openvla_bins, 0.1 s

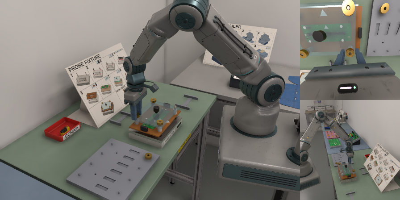R -56 61 1162, 1 88 48, -43 44 -79, 34. Base. Camera 725, 0 -88 -48

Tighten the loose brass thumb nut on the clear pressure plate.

128 128 128 128 88 108 78 128 128 128
